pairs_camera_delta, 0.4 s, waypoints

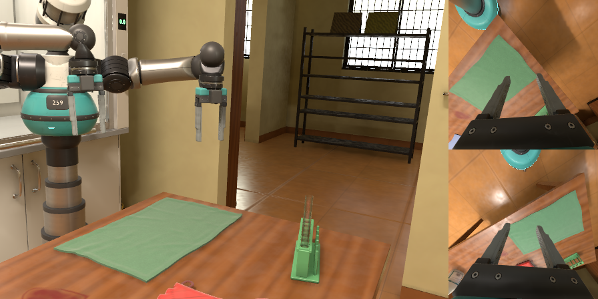R -346 -51 1064, 4 99 14, 90 -10 43, 57. L -41 -36 1182, -3 98 21, 91 -6 42, 57. Camera 1274, 4 -97 -22

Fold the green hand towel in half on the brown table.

R: position x=+86 y=+43 z=+89 rotation rx=-7.1 ry=-13.0 rz=-11.1 grip=-16 | L: position x=+34 y=+55 z=-14 rotation rx=-0.9 ry=-12.4 rz=-4.2 grip=-16
